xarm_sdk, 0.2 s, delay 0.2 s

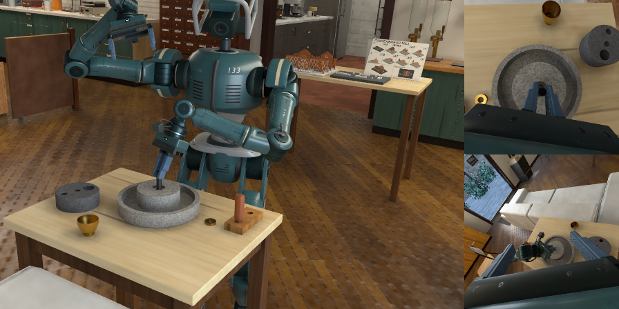R 402 -180 465, 69 45 -56, 35 -89 -28, 110. L 488 -62 119, 37 -23 -90, -55 -84 -1, 15. Base. Camera 1740 467 676, -91 -22 -34, -26 97 5
right.set_servo_cartesian([402.5, -180.2, 465.4, -153.6, -51.1, 0.3])
right.set_gripper_position(850)
left.set_servo_cartesian([487.6, -61.6, 118.9, -179.3, -26.0, -33.4])
left.set_gripper_position(116)
base.move(0.0, 0.0, 0.0)

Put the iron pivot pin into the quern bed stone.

right.set_servo_cartesian([402.4, -180.2, 465.4, -153.6, -51.1, 0.3])
left.set_servo_cartesian([487.1, -62.2, 108.4, -179.3, -26.0, -33.4])
left.set_gripper_position(0)
base.move(-0.1, 0.1, 0.0)
